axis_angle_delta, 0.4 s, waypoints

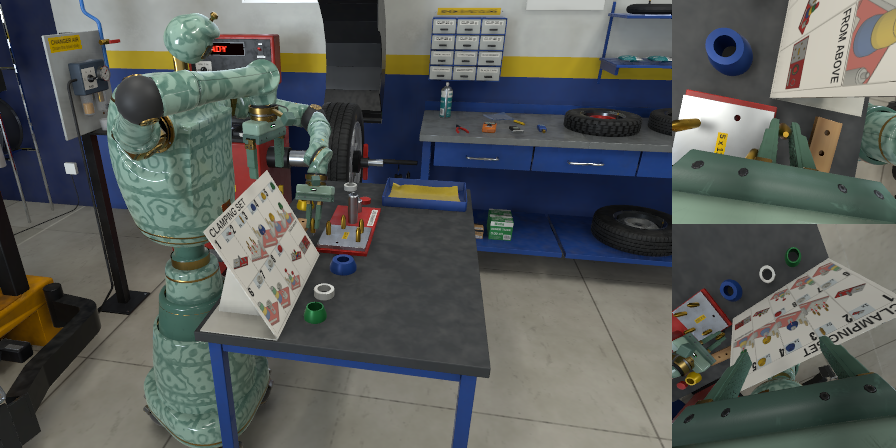R 380 -219 339, 0 0 -100, -26 -97 0, 95. L 421 24 82, 0 -38 -93, -100 -1 0, 15. Base. Camera 817 -1324 723, -21 88 -41, 97 23 -1

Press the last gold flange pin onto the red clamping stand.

right position: 0.0 0.0 0.0
left position: 7.0 0.3 -0.7; rotation: 0.01 -0.92 0.39 0.4; gripper: 0.0
